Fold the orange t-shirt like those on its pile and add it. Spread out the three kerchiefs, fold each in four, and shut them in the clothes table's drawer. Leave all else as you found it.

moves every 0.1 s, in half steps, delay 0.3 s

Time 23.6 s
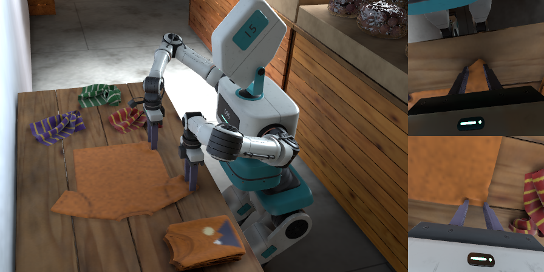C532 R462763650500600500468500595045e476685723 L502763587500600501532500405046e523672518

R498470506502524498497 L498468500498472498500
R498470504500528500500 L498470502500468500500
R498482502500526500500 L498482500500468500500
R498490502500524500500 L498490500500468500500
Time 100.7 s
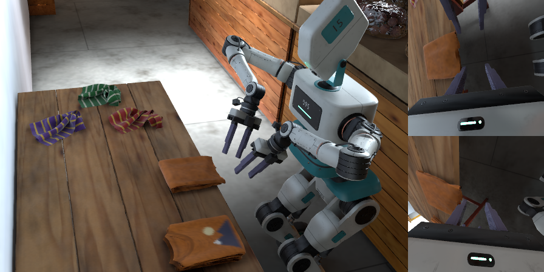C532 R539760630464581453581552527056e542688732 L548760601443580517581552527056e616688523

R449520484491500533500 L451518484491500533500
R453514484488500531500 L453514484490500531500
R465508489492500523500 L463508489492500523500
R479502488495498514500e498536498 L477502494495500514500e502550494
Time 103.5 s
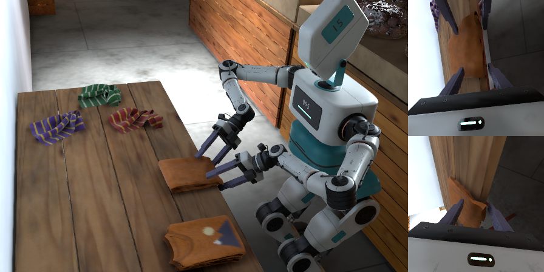C532 R513764622439557444557580519071e540715732 L522764593418556509557580519072e613713522

R500484500e498480500 L500482500
R500482500e500490498 L500484500
hold
hold
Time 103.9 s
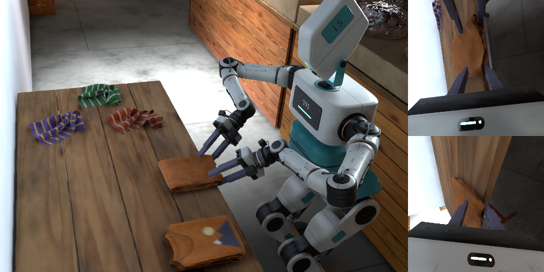C532 R513759622440557444557580519048e539711733 L523759593418556509557580519048e613710522

hold
hold
R500494498 L500494500
R500488498 L500490498
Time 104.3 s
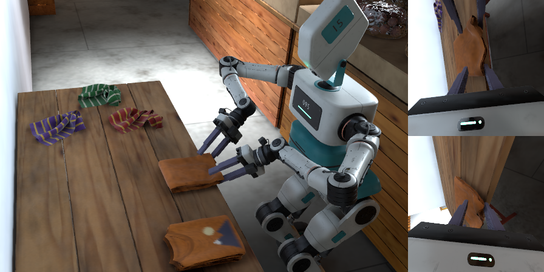C532 R513758622439557444557580519048e539711733 L523758593418556509557580519048e613710521

R500488498 L500490498500502498500
R500494498 L500494498
R496498498498502498500 L496496498
R492500499 L492498497e496492502
R490500499500500500500 L490500497
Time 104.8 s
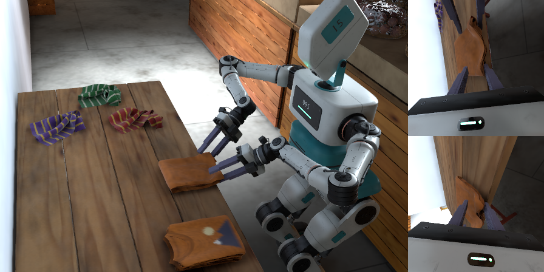C532 R513756621439556444557580519048e539710732 L523756593418557509558580518048e613708521

R488500497 L490500497
L492500499
R498500498
L500500500
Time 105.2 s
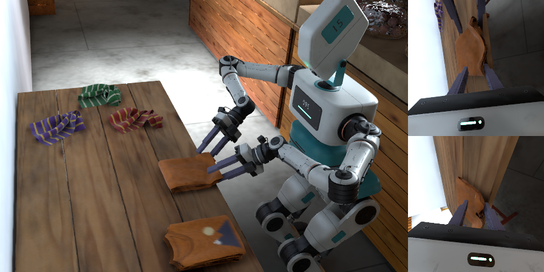C532 R511756621439557444557580518048e539710732 L521756592418557509558580518048e613707521

hold
R500500500500500500493 L500502500500500500493
R502502502 L502504500
R504506502500500500486 L504506502500498502486
R504508504 L506506502
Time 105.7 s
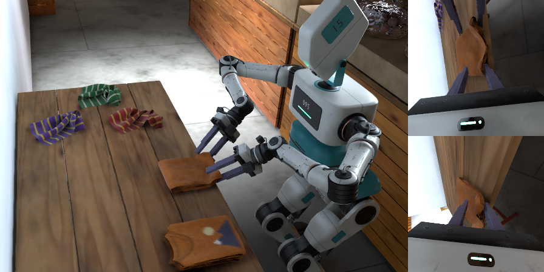C532 R511756621439556444557580518048e539710732 L520756592418557509558580518048e613707521

R504506502500500500479 L504506502500500500485
R504506502 L504506502
R506508502500500500490 L504508502500500500493
R504508502500500500490 L504506502
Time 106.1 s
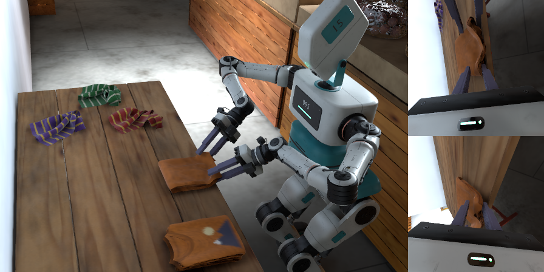C532 R512757621439556444557580518027e539711733 L521757592418556509557580519027e613709521

R504506502500500500496 L504506502500500500493
R504506502 L504506502
R504506500500500500493 L504506502500500500493
R504506500500500500493 L504506502500500500493
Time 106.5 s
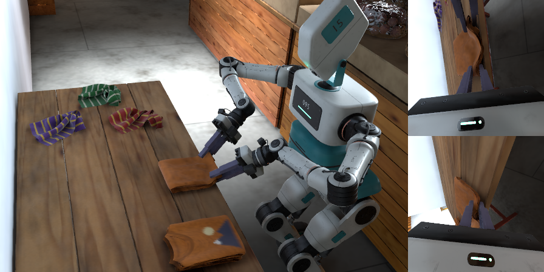C532 R512758621439556444557580518013e539712733 L522758593418556509557580519013e613710521

R504504502 L504506500
R502502502
hold
hold
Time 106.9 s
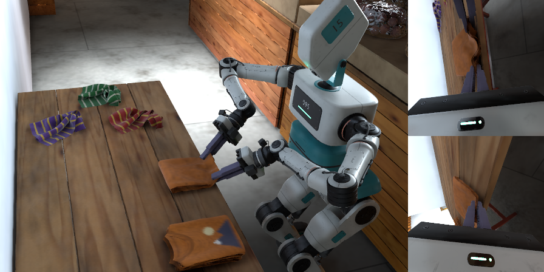C532 R514760622439556444557580518007e540713733 L523760593418556509557580519007e613711521

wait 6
R500484498502500496500 L498484500502500496500
R498466498504500494500 L498466500503500492500
R496458498503500492500 L496458500503500492500
R494460498503500490500 L496458500501500490500
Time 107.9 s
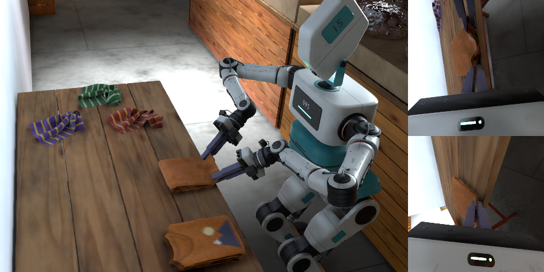C532 R514760622440557444558580519007e539712733 L523760593418557509557580519007e613710521

R494462498503498490500e500458498 L494458498501500490500e498456504
R494460498503498492500 L494460498503500490500
R492460499503500490500 L492462499503500490500
R492462497505500490500 L490462497503500490500
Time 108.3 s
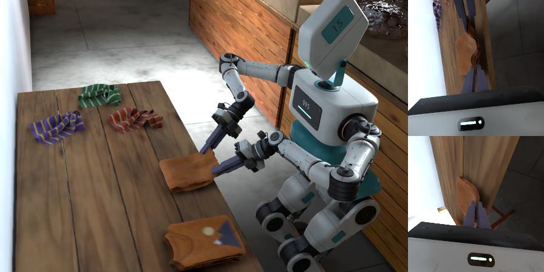C532 R513751621444562445563575521007e539704732 L522751593422562510563575521007e613701522

R490460495505500490500 L490460497503500490500
R488460495503500490500 L490462497503500490500
R488462497503500490500 L488460497503500490500
R490462499503500490500 L490462497503500490500
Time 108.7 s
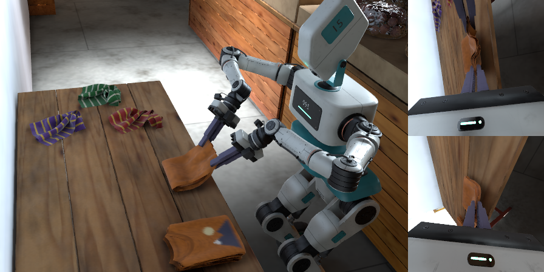C532 R511742621449568447568570523007e539697731 L520742592427568512568569523007e612695523

R492460499503502490500 L492460497505500490500
R494460498503502488500 L494460496503500490500
R496460496503500488500 L494460498503500488500
R496460498503500490500 L496460498503500488500e491474513
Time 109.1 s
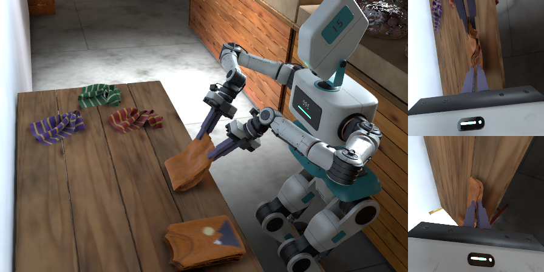C532 R509734620454573449573563525007e540692729 L518734592433573514574563524007e611690525

R496460498503500490500 L496460498503500490500e493474513
R498460498505500488500 L498460498503500490500
R498460498505500488500 L498460500505500488500
R498458498503500490500 L498458500505500488500
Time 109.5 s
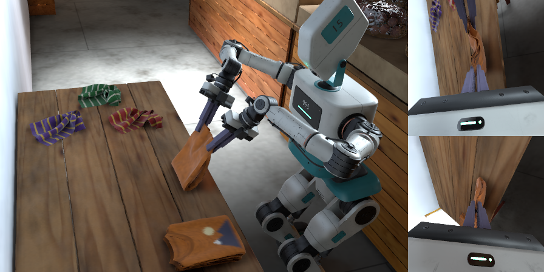C532 R508725620461578451579556526007e540687725 L517725591440578516579556526007e609685528

R498458500503500490500 L498458500503500488500
R500460500503500490500 L498462500503500490500
R500478500 L500476500502500494500
R500492500500500498500
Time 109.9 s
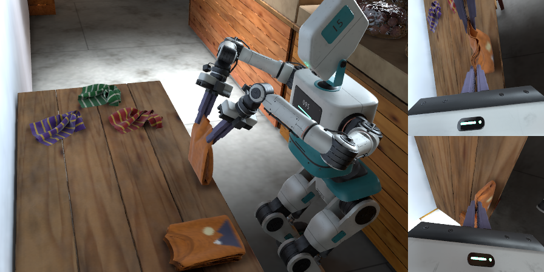C532 R507716619468583454583548528007e540683720 L517716591447583519584547528007e606681531

hold
hold
hold
hold
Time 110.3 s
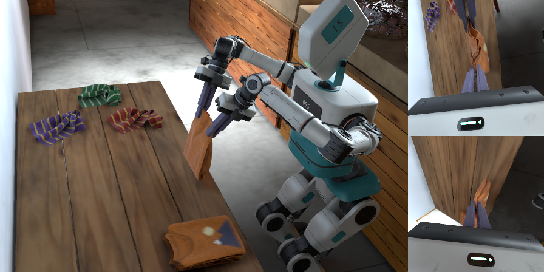C532 R507712619472584455585544529007e540681719 L517712591450585520586544528007e605679533

hold
hold
hold
hold
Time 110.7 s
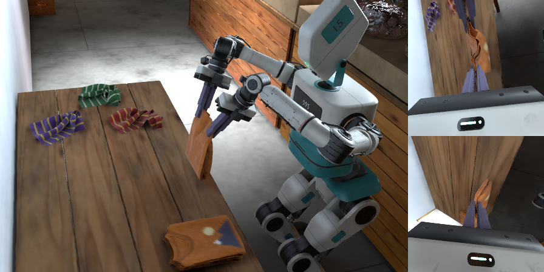C532 R507712619471584455585544529007e540682719 L516712591450584519585544528007e605679533

hold
hold
hold
hold
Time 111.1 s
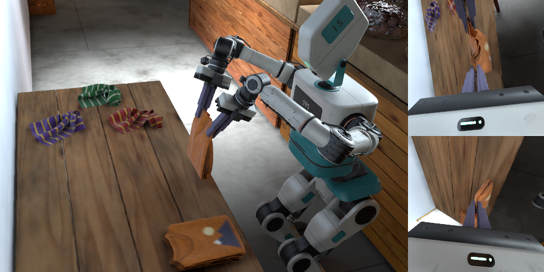C532 R507712619471584455585544529007e540682719 L516712591450584519585544528007e605680533

hold
hold
hold
hold
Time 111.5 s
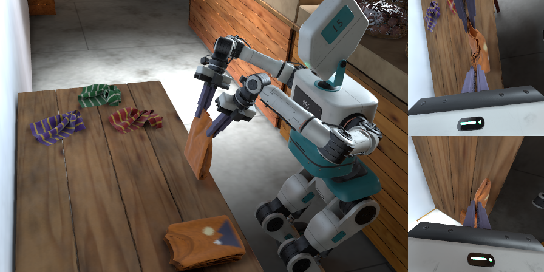C532 R507712619471584455585544529007e540682719 L516712591450584519585544528007e605680533

hold
hold
hold
hold
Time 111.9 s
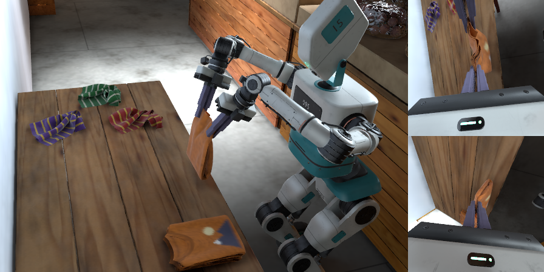C532 R507712619471584455585544529007e540682719 L516712591450584519585544528007e605680533

hold
hold
hold
hold
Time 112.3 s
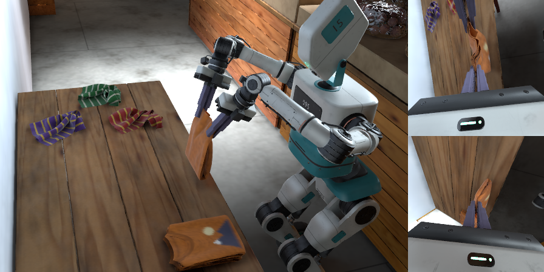C532 R507712619471584455585544529007e540682719 L516712591450584519585544528007e605680533

hold
R517478507504500494500 L518478505504500494500
R535458515505500488500e512470497 L537458511505500488500
R546452518503500486500 L545450514505500488500
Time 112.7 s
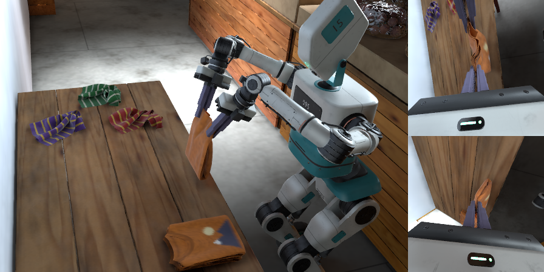C532 R507712619471584455585544529007e540682719 L516712591450584519585544528007e605680533

R546460520503502486500 L545460514503500488500
R546472518505502486500 L547472514503500486500
R550480518505500488500 L549478516505500486500
R552486520505500488500 L552484518503500488500
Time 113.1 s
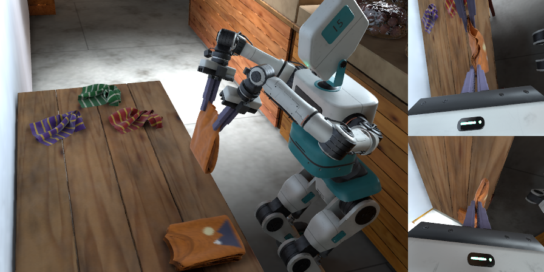C532 R514703623478587457588536529007e542676719 L524703594456587522588537529007e606675534

R552488522505500488500 L554488518503500490500e516484497
R554490522503500490500 L556490520503500490500
R556492522503500490500 L558492520503500490500
R558494523503500490500 L558494522503500490500
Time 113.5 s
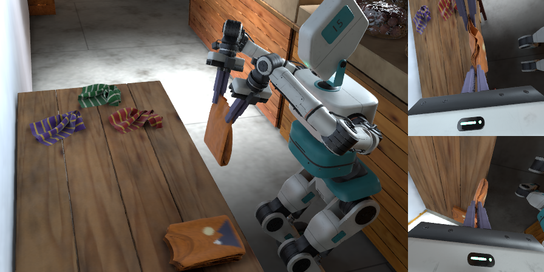C532 R524700626485590459591528530007e543674720 L534699597464590524591528530007e607673535

R562494521503498490500 L560496521503500488500
R564496523503498490500 L564498523503500488500
R560498521503500490500 L560498523503500490500
R537498513503500492500 L537498513
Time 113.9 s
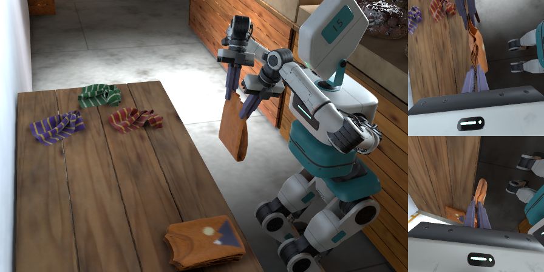C532 R536698631492592461593521530007e545672723 L546698601470592526593521531007e610670534

R512500505 L512500503
L500502500
L500500502502502498500
hold
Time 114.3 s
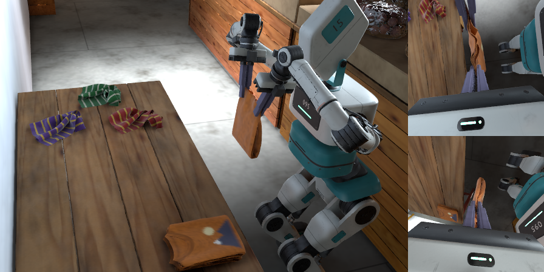C532 R548697636498593463594514531007e546672725 L558697606476593528594515532007e613669533

L500500500
hold
B501500501
B501500506
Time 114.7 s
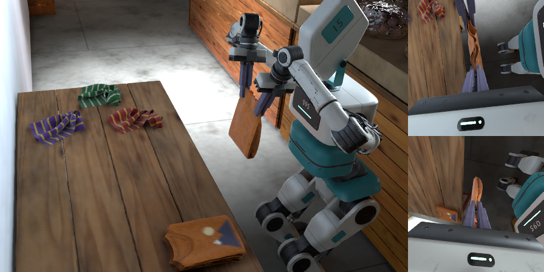C532 R548697636499593464594514531007e546672725 L558697606477593529594514531007e613670533

B501500514
B501500523
R500500498 L500500498 B501500531
R500500498 L500500498 B501500538
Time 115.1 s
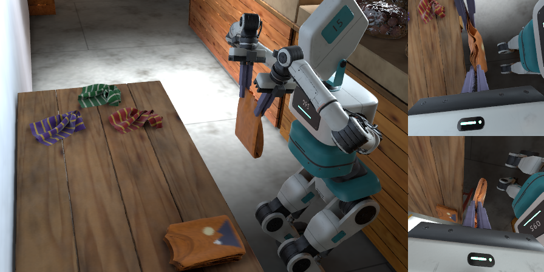C532 R548697634499593464594513532007e544672723 L558697605477593529594514532007e615670532

B502500545
B502500552
B503500559
L502500498500498500500 B503500565
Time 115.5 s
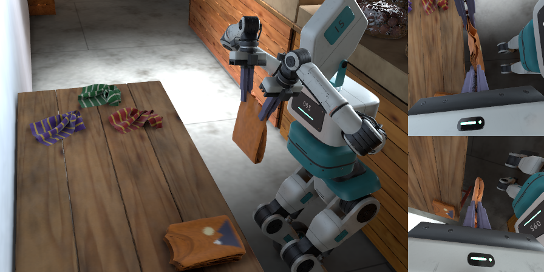C532 R549697626502593464591513540007e538672715 L562697597474593527591514540007e623670530

R502500498 B503500569
B503501573
B503501576
B503500579
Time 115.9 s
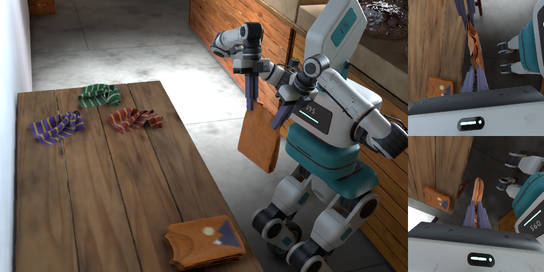C532 R554697610508593465582513555007e528672695 L571697584470593522582514556007e644670528

B503500581
B504500582
B504500582
B503500581
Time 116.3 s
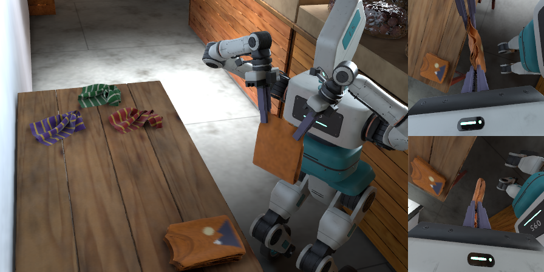C532 R565697590516593468567513573007e520672667 L588697568465593514567514573007e671670531

B503500579
B503500576
B503501573
B503501569
